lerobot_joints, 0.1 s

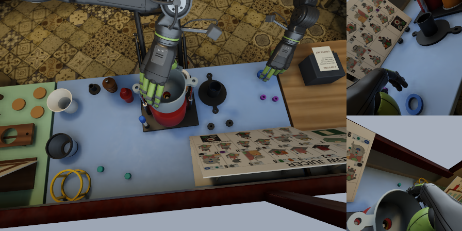R joints 120 8 -103 95 84 -96 115, 481 -3 1026, 2 -1 -100, 84 -54 2, 96, tips 16 -24 117, 21 112 121, 4 109 124, -12 105 122, -28 102 104. L joints 101 101 -119 110 100 -39 -34, 362 437 811, 3 2 -100, -84 54 -1, 60, tips 15 -10 125, 24 -84 126, 6 -85 125, -10 -40 66, -21 -39 60. Torso joints 352. Base. Camera 722 1 1513, -29 2 -96, 13 99 -2
{"right_j1.pos": 119.6, "right_j2.pos": 7.9, "right_j3.pos": -103.4, "right_j4.pos": 95.3, "right_j5.pos": 83.9, "right_j6.pos": -95.9, "right_j7.pos": 115.4, "right_grip.pos": 100, "right_thumb_x.pos": 16.1, "right_thumb_y.pos": -23.7, "right_thumb_z.pos": 117.5, "right_index_x.pos": 21.1, "right_index_y.pos": 111.7, "right_index_z.pos": 121.3, "right_middle_x.pos": 4.2, "right_middle_y.pos": 109.2, "right_middle_z.pos": 124.2, "right_ring_x.pos": -12.2, "right_ring_y.pos": 104.7, "right_ring_z.pos": 122.4, "right_little_x.pos": -28.0, "right_little_y.pos": 102.2, "right_little_z.pos": 103.5, "left_j1.pos": 100.8, "left_j2.pos": 101.4, "left_j3.pos": -118.9, "left_j4.pos": 110.5, "left_j5.pos": 100.1, "left_j6.pos": -39.2, "left_j7.pos": -33.6, "left_grip.pos": 62, "left_thumb_x.pos": 15.1, "left_thumb_y.pos": -9.7, "left_thumb_z.pos": 124.6, "left_index_x.pos": 23.7, "left_index_y.pos": -83.8, "left_index_z.pos": 125.7, "left_middle_x.pos": 6.0, "left_middle_y.pos": -84.7, "left_middle_z.pos": 125.4, "left_ring_x.pos": -9.7, "left_ring_y.pos": -40.2, "left_ring_z.pos": 66.3, "left_little_x.pos": -21.0, "left_little_y.pos": -39.0, "left_little_z.pos": 59.5, "t1.pos": 352.2, "forward.pos": 0.0, "left.pos": 0.0, "turn_left.pos": 0.0}

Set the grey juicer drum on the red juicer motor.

{"right_j1.pos": 119.2, "right_j2.pos": 8.0, "right_j3.pos": -103.6, "right_j4.pos": 95.7, "right_j5.pos": 83.6, "right_j6.pos": -95.7, "right_j7.pos": 115.8, "right_grip.pos": 100, "right_thumb_x.pos": 12.4, "right_thumb_y.pos": -9.4, "right_thumb_z.pos": 121.5, "right_index_x.pos": 20.2, "right_index_y.pos": 91.0, "right_index_z.pos": 127.1, "right_middle_x.pos": 4.5, "right_middle_y.pos": 95.8, "right_middle_z.pos": 125.5, "right_ring_x.pos": -11.3, "right_ring_y.pos": 100.6, "right_ring_z.pos": 123.3, "right_little_x.pos": -28.0, "right_little_y.pos": 102.7, "right_little_z.pos": 103.3, "left_j1.pos": 100.8, "left_j2.pos": 101.4, "left_j3.pos": -118.9, "left_j4.pos": 110.5, "left_j5.pos": 100.1, "left_j6.pos": -39.2, "left_j7.pos": -33.7, "left_grip.pos": 62, "left_thumb_x.pos": 15.2, "left_thumb_y.pos": -9.4, "left_thumb_z.pos": 124.6, "left_index_x.pos": 23.7, "left_index_y.pos": -84.0, "left_index_z.pos": 125.7, "left_middle_x.pos": 6.0, "left_middle_y.pos": -84.9, "left_middle_z.pos": 125.4, "left_ring_x.pos": -9.8, "left_ring_y.pos": -40.3, "left_ring_z.pos": 66.6, "left_little_x.pos": -20.7, "left_little_y.pos": -39.0, "left_little_z.pos": 59.4, "t1.pos": 352.3, "forward.pos": 0.0, "left.pos": -0.2, "turn_left.pos": 0.0}
